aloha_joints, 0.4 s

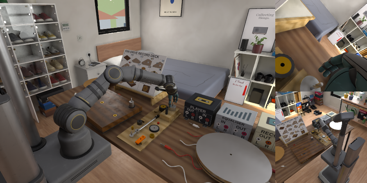R joints -3 58 -41 63 69 45 -58, 658 -145 871, 0 0 -100, 100 8 0, 60, tips 13 3 105, 18 76 105, 3 76 105. Torso joints 499. Base. Camera -183 -587 1417, 67 59 -44, 65 -76 -2
[-0.060, 1.014, -0.718, 1.105, 1.201, 0.794, -1.008, 0.75, 0.013, 0.003, 0.105, 0.018, 0.076, 0.105, 0.003, 0.076, 0.105, 0.499, 0.000, 0.000, 0.000]

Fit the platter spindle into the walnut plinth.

[-0.057, 1.017, -0.710, 1.110, 1.209, 0.782, -1.020, 0.75, 0.013, 0.003, 0.104, 0.018, 0.075, 0.105, 0.003, 0.076, 0.105, 0.499, 0.000, 0.000, -0.001]
